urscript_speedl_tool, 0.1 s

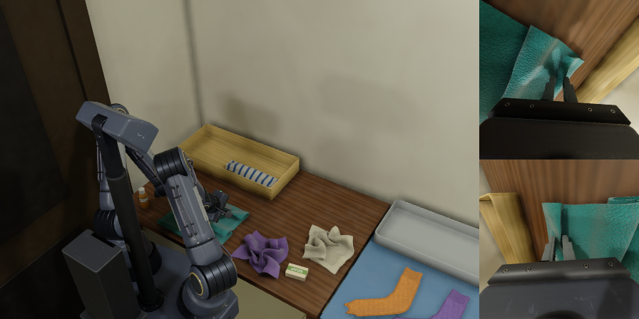R -117 1344 1365, 36 78 52, -44 63 -64, 13. L -242 1343 1442, 36 78 51, 5 -57 82, 15. Base. Camera 1376, -3 63 78, 100 5 0

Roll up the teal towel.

speedl(in_tool([0.003, -0.009, -0.055, -0.32, 0.02, -0.02]), a=5) # right
rq_move(211) # right
speedl(in_tool([-0.003, 0.006, -0.058, 0.27, 0.16, 0.21]), a=5) # left
rq_move(220) # left
set_base([0.000, 0.000, 0.00])
